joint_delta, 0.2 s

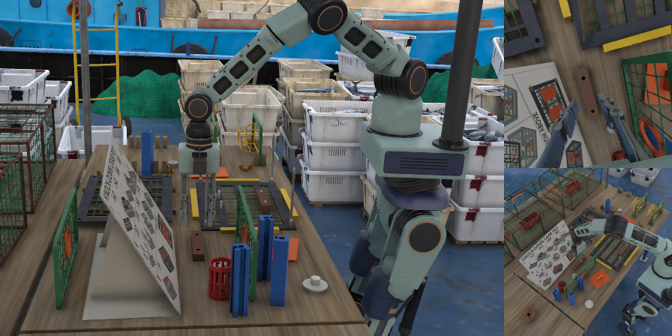R joints -42 56 -30 89 36 45 81, 542 207 86, 0 0 -100, -99 -11 0, 44. Torso joints 443. Base. Camera 448 1651 681, -2 -95 -31, -100 1 4

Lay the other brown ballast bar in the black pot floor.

R508521511494508484495500
